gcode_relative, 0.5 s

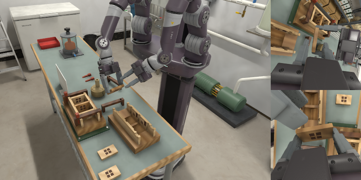R 439 -18 202, 9 46 -89, 99 0 10, 82. L 417 39 255, 50 -57 -65, -8 -78 62, 36. Base. Camera 982 615 782, -60 -55 -58, -69 72 3

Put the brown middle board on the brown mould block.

T1 G91 G1 X0.2 Y-0.4 Z0.0 A0.0 B0.0 C0.0 S71.7
T2 G91 G1 X22.9 Y-27.5 Z-30.5 A0.2 B-0.4 C1.0 S36.2
